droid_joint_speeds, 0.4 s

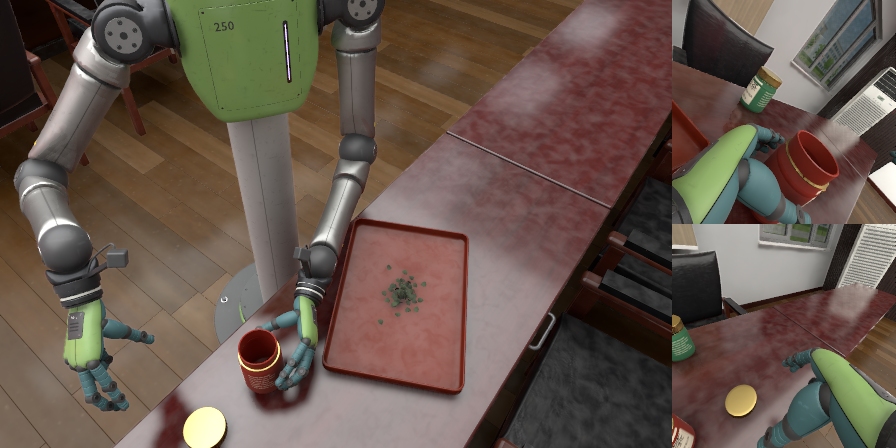R joints 15 44 -10 108 36 -68 57, 574 -324 938, 21 40 -89, 89 -45 0, 96, tips 15 -10 124, 24 103 125, 6 104 125, -10 41 66, -21 39 60. L joints 11 1 -34 79 12 -9 75, 564 -112 828, 29 -92 -26, -95 -30 0, 96, tips 15 10 123, 21 -104 125, 4 -104 126, -13 -104 122, -28 -100 104. Camera 998 -115 1696, -62 20 -76, 30 95 0

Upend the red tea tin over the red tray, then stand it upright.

[0.00, 0.00, 0.00, 0.00, 0.00, 0.00, 0.00, 0.00, 0.000, 0.000, 0.000, 0.000, 0.000, 0.000, 0.000, 0.000, 0.000, 0.000, 0.000, 0.000, 0.000, 0.000, 0.000, -0.13, 0.31, 0.06, 0.56, 0.13, -0.29, 0.05, 0.00, 0.000, 0.000, 0.000, 0.000, 0.000, 0.000, 0.000, 0.000, 0.000, 0.000, 0.000, 0.000, 0.000, 0.000, 0.000]
